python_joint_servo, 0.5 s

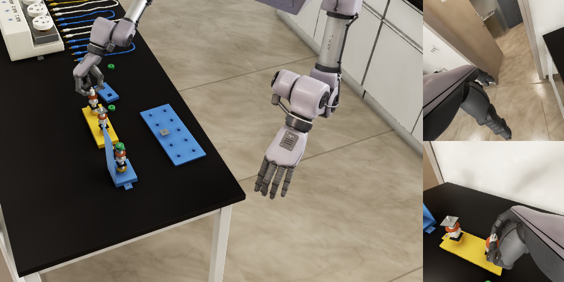R joints -32 44 104 29 -28 57, 355 -450 109, 16 41 -90, 87 -49 -7, 3, tips 15 33 108, 22 57 110, 5 45 64, -12 42 57, -28 39 53. L joints 13 7 122 7 -98 4, 494 296 315, 0 0 -100, -100 0 0, 96, tips 15 12 123, 26 -105 124, 5 -106 125, -16 -106 122, -40 -102 103. Torso joints 613. Base. Camera 1338 602 1285, -62 -36 -70, -55 84 5
right.servo_j([-0.563, 0.770, 1.814, 0.505, -0.488, 0.994])
right.gripper.move(0.003)
right.move_thumb(0.015, 0.033, 0.108)
right.move_index(0.022, 0.057, 0.110)
right.move_middle(0.005, 0.045, 0.064)
right.move_ring(-0.012, 0.042, 0.057)
right.move_little(-0.028, 0.039, 0.053)
left.servo_j([0.231, 0.126, 2.133, 0.116, -1.715, 0.067])
left.gripper.move(0.096)
left.move_thumb(0.015, 0.012, 0.123)
left.move_index(0.026, -0.105, 0.124)
left.move_middle(0.005, -0.106, 0.125)
left.move_ring(-0.016, -0.106, 0.122)
left.move_little(-0.040, -0.102, 0.103)
torso.move(0.613)
base.move(0.000, 0.000, 0.000)

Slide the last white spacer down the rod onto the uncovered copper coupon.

right.servo_j([-0.553, 0.754, 1.801, 0.511, -0.490, 0.972])
right.gripper.move(0.007)
right.move_thumb(0.015, 0.029, 0.108)
right.move_index(0.022, 0.060, 0.110)
right.move_ring(-0.012, 0.041, 0.057)
right.move_little(-0.027, 0.039, 0.053)
left.servo_j([0.231, 0.126, 2.133, 0.117, -1.715, 0.068])
